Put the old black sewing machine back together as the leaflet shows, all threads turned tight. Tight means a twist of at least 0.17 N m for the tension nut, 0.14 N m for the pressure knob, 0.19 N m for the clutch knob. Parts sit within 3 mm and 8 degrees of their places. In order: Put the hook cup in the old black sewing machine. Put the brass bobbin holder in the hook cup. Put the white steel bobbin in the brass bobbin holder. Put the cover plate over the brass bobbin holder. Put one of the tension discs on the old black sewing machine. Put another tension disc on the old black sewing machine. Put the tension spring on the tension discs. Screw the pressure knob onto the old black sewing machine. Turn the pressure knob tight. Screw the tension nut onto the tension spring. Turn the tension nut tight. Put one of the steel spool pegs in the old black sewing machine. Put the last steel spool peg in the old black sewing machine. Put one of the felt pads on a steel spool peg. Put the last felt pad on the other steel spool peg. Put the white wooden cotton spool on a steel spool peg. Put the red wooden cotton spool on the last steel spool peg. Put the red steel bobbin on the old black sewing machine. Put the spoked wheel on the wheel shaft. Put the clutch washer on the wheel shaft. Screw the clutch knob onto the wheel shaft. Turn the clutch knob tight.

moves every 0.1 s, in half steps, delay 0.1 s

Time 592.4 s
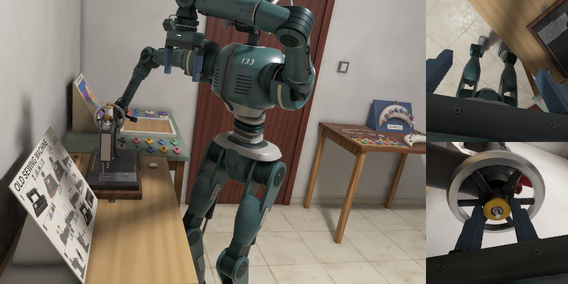C519 R402611623504490401548413511039e432548679 L480540517500600500426500568110e551496493

R495502536
R513512540
R538522533500500500503
R565534526
R582542521501498502506
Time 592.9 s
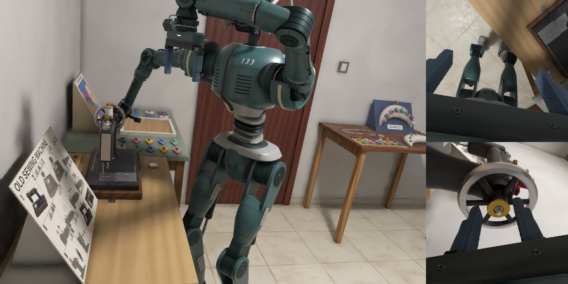C519 R407614632504490401548413511044e432549680 L480540517500600501426500568110e551496493

R576538511506492508500
R560530503512484516500
R544524499518480522500
R536520498520478525504
R534520498519478527500
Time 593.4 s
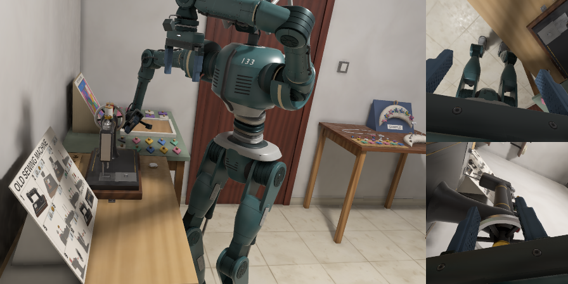C519 R424623634516501401558419508051e433549680 L480540517500600501426500568110e551496493

R535520496520478525500
R533520493520476525500
R531518495520478525504
R533520495520478525500
R533520493520478525500
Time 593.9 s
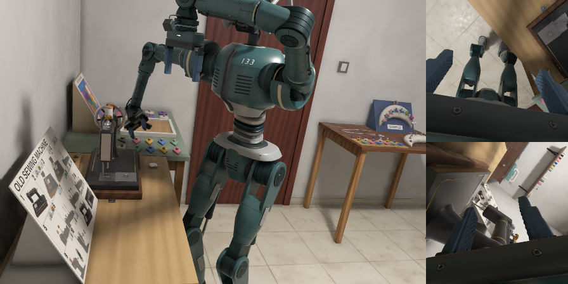C519 R433628633533524409574433509055e433542682 L480540517500600501426500568110e551496493

R531518493520478525500
R529518494520478525504
R529520494520478525500
R527520494520478525500
R526518491520478525500
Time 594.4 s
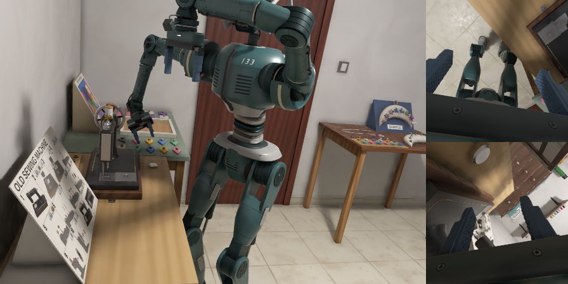C519 R442633631543548424585450516059e434534683 L480540517500600500427500568110e551496493

R526518491520478525500
R526518491520478525500e507484504
R525520493520478525500
R521520492518478524500
R519520491520478525500
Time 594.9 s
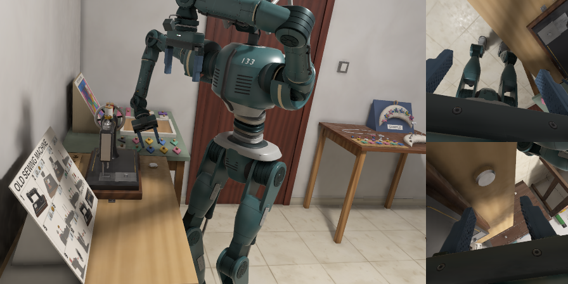C519 R449638628542571443591468528059e436528683 L480540517500600500427500568110e551495493

R517520491520478525500
R516518490520478525500
R511516491517482520500
R507514492514486517500
R506512494512488514500
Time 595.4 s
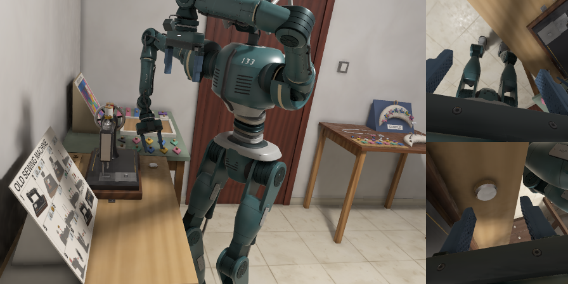C519 R452643626534587463590482540059e432527679 L480540517500600500426500568110e551496493

R506510494510488514500e480502475
R506510494509488513500
R502512494509488513500
R502512494510490514500
R500512494512488516500
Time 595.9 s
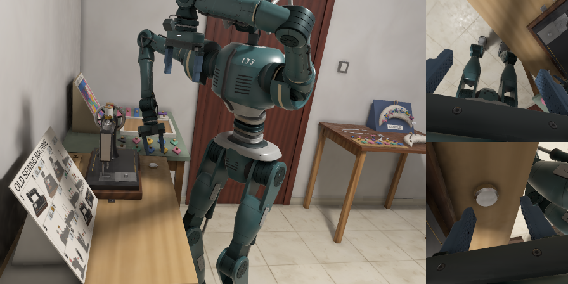C519 R454646624527593475587489549059e428529674 L480540517500600500427500568110e551495493

R500516492516482522500
R499518489520480525500
R495518488518480524500
R493514489516482524500
R495510490515484519500
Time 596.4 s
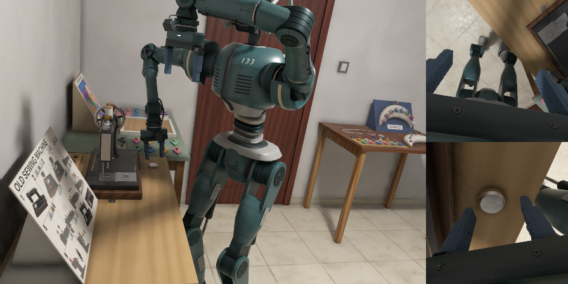C519 R454650621510599492579497562059e432544680 L480540517500600501427500568110e551495493

R496508493510488514500
R498508491506492508500
R502508492505496504500
R500506494
R499504496500500500500
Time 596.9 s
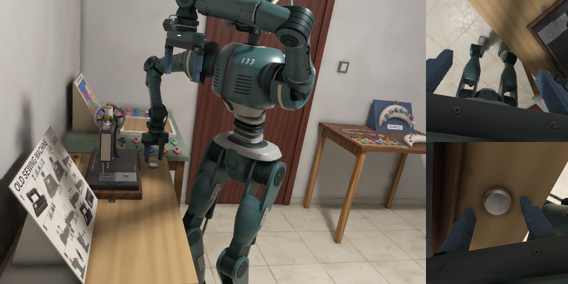C519 R453652618501600500573500568059e436558681 L480540517500600501426500568110e551495493

hold
hold
hold
R504516501
R504530501
R504530501
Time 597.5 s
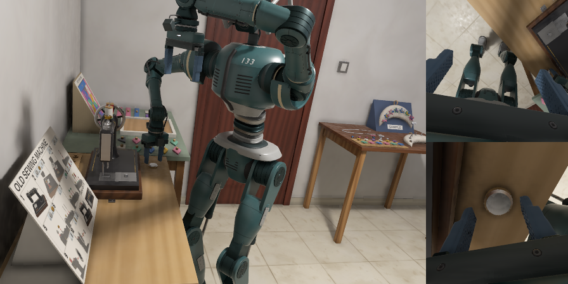C519 R453654618501600500574500568059e437561681 L480540517500600501426500568110e551495493

R500522500
R500512500
hold
hold
R500500500500500500468
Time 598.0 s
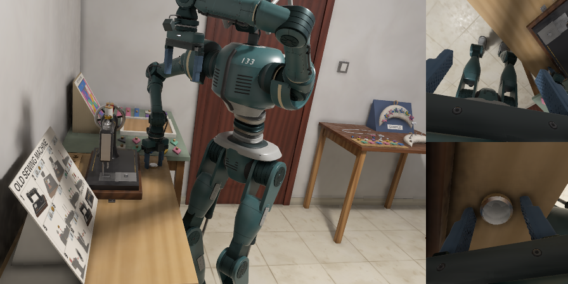C519 R454659618501600500573500568059e439565681 L480540517500600501426500568110e551495493

hold
hold
hold
hold
hold
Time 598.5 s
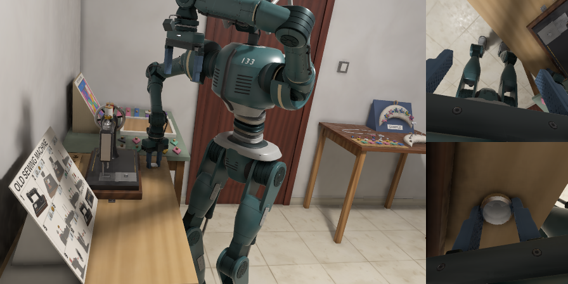C519 R454659618501600500573500568039e439565681 L480540517500600501427500568110e551495493

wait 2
R500486500499502498500
R500474500494504494500
R501470502487508488500
R501474504481514482500
R498474506475516478500
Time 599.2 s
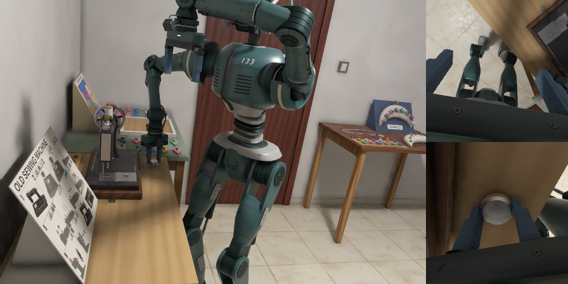C519 R454654619507599493577499564038e436557682 L480540517500600501426500568110e551495493

R495474509476516476500
R494472513476516476500
R492474512477514478500
R495480509482510482500
R495486503488508490500e484468470
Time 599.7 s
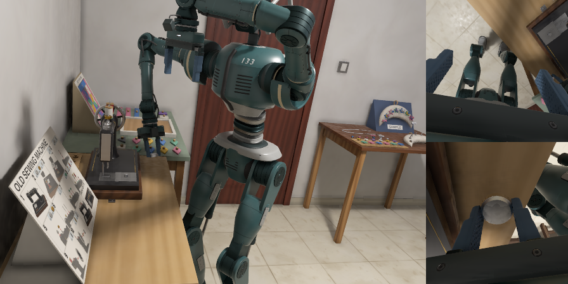C519 R452647622525592470584494553038e429533676 L480540517500600500426500568110e551495493

R492492506493508496500e497482491
R492492506493506496500e514496517
R495490503492504493500e524504532
R499490502490504491500e521506527
R498490506490506491500
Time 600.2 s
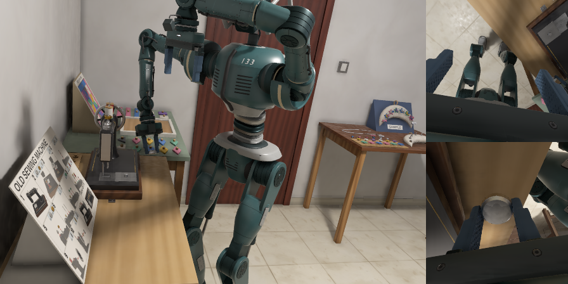C519 R451645623528588462587493549038e430528676 L480540517500600501427500568110e551496493

R493486508487508488500
R487482509482510484500
R483480509479514481500
R479478513477516478500
R475474513475516478500
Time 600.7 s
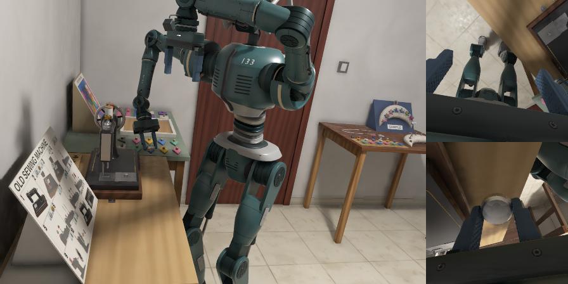C519 R448641626536576446590487542038e435529683 L480540517500600501427500568110e551496493

R473474515475516478500
R473476515475518478500
R471478514473518477500
R469478513473516477500
R471476514476516476500
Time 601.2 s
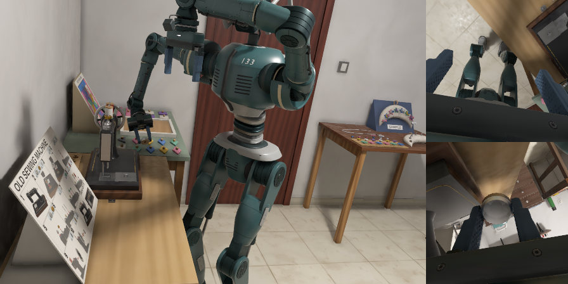C519 R440634630540553425592476531038e436532684 L480540517500600501427500568110e551496493

R471476514476516476500
R469478513475516478500
R467478513475516478500
R467476511474518475500
R466474509474518475500
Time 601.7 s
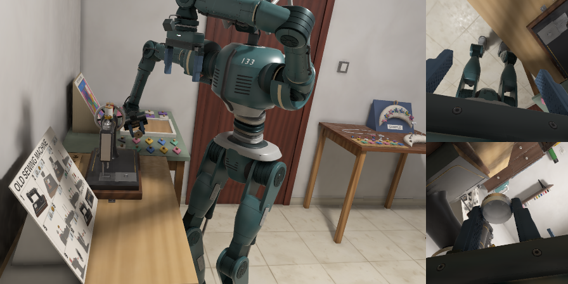C519 R431628633535526410589462524038e434540682 L480540517500600501427500568110e551496493

R464476508475516478500
R456474506477514480500
R445470502481514482500
R434464499487510488500
R421458493
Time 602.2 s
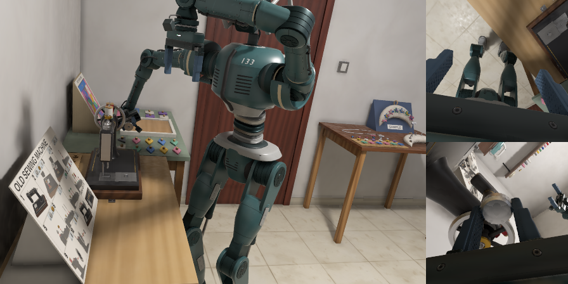C519 R419621635524501403584449521038e432550679 L480540517500600501426500568110e551496493

R422458489
R438464485
R457472483
R474480484
R487488488
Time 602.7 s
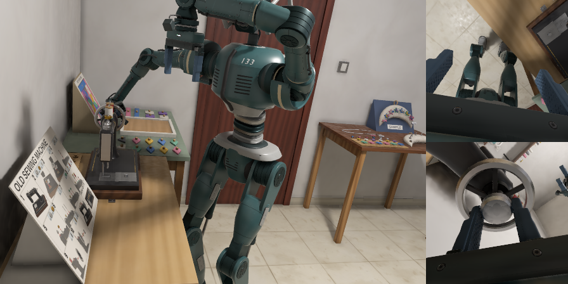C519 R402612631524500403584449520038e431549678 L480540517500600501426500568110e551496493

R494494492
R499498496
R501498498
hold
hold
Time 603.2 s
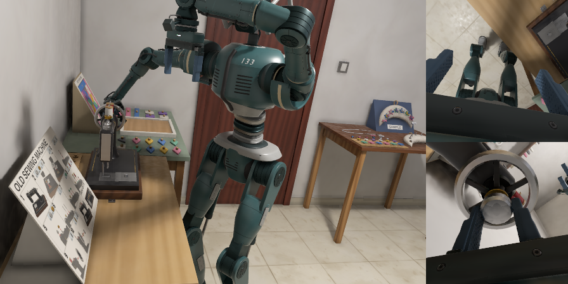C519 R401611630523500403584449520038e431549678 L480540517500600501427500568110e551496493

hold
R501500496
R502500494
R502500492
R501500490
R501498490
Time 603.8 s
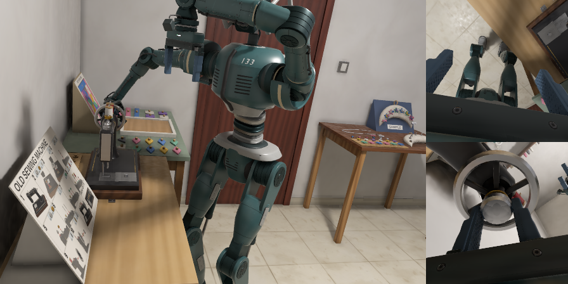C519 R401611628523500403584449520038e431548678 L480540517500600501427500568110e551496493

R503498490
R503500490
R503500490
R502500492
R502500494
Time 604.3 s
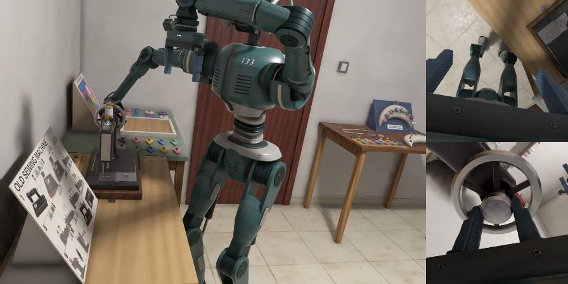C519 R402611626523500403584449520038e431548679 L480540518500600500427500568110e551496493

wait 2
R501500498
R500502500502500492500
R500502500510500455500
R500502500520500414500
R502502501524500394500
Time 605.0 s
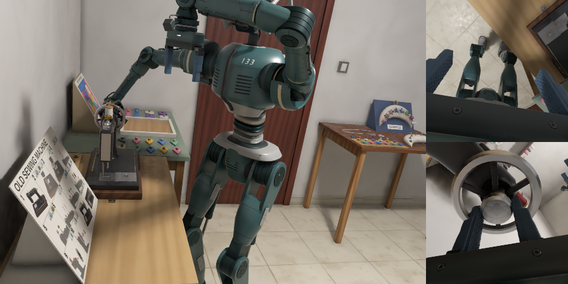C519 R402611626523500403576438518038e431548678 L480540517500600501426500568110e551496493

R502502501524500392500
R502502501525500391500
R502500501525498391500
R502500501525498391500
R502500501525498391500
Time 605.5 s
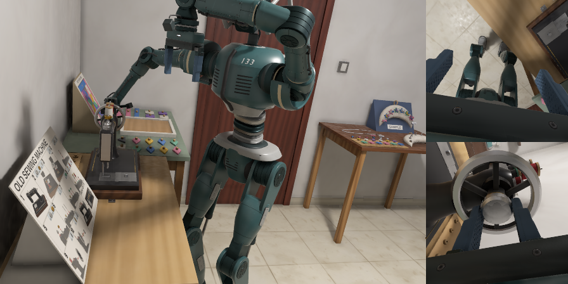C519 R401611626522500403488401497038e431548678 L480540517500600501426500568110e551496493

R502498501524498392500
R502498501524498392500
R502498501524498392500
R502498501524498392500
R500498500524498392500
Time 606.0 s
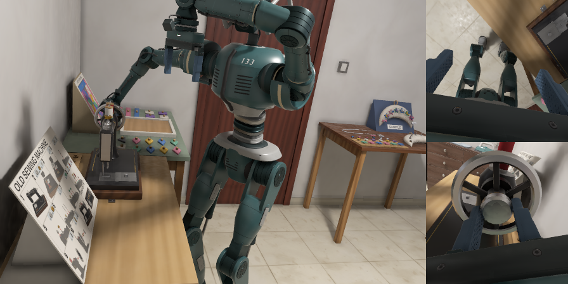C519 R402611626522500403410461479038e431548679 L480540517500600501426500568110e551496493

R500496500524498392500
R500496500522498392500
R500496500523498390500
R498498499522500392500
R498498499522500392500
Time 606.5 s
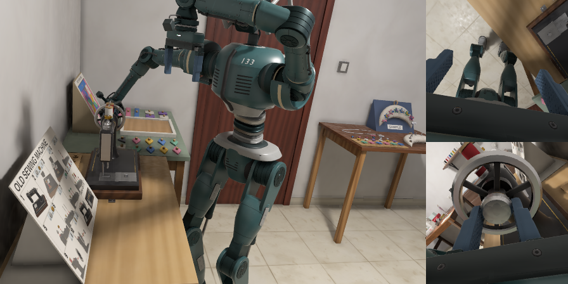C519 R402611626523501403421559482038e431548679 L480540517500600501427500568110e551496493

R498498499523500390500
R498498499523500390500
R498498499522500392500
R498500499522500392500
R498500499522500392500
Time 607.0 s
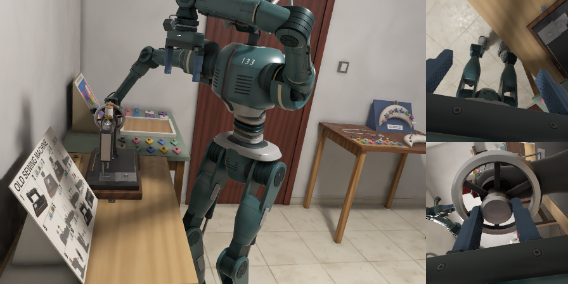C519 R402611626523500403510599503038e431548679 L480540517500600501427500568110e551496493

R498500499523500398500
R498500499513500437500
R498502499505500476500
hold
hold
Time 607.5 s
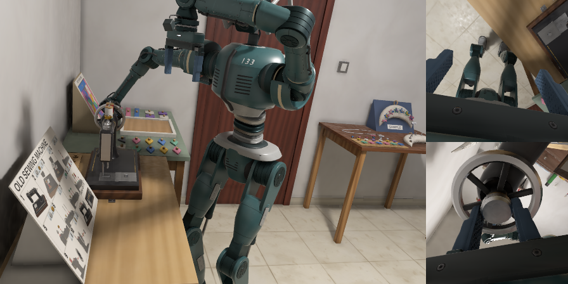C519 R402611626523500403570569517038e431548679 L480540517500600501427500568110e551496493

R498502499500502500510
R498502499500502508508
R500502500490500545500
R500500500480500586500
R500500500476500606500
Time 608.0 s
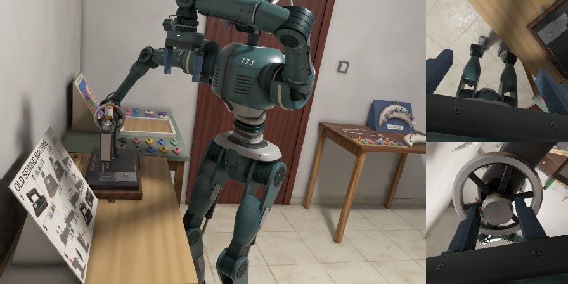C519 R402611626523500403561578514046e431548679 L480540517500600501426500568110e551496493

R500500500476500608500
R500500500476500608500
R500500500475500609500
R500500500475502609500
R500500500476502608500
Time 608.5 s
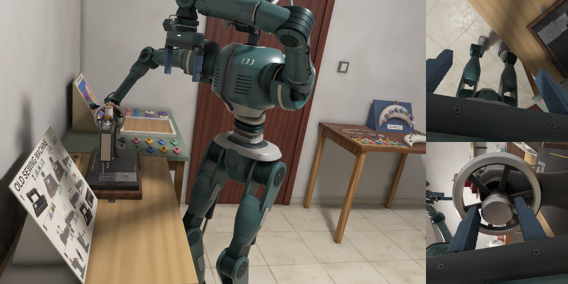C519 R402611626523500403466594492046e431548679 L480540517500600501426500568110e551496493

R502500501475500609500
R500500500476500608500
R500500500475500609500
R500500500475500609500
R500500500475500609500
